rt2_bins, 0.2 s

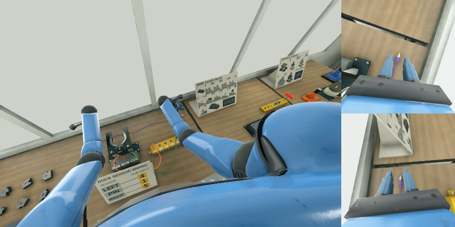R 634 -323 987, 10 -70 -71, -99 -15 0, 30. L 628 352 987, -8 41 -91, 98 18 0, 30. Base. Camera 100 -26 1739, 55 -21 -81, -35 -94 0

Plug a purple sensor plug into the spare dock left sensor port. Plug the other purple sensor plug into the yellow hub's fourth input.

0 128 128 128 128 128 128 174 128 128 128 128 128 128 174 128 128 128
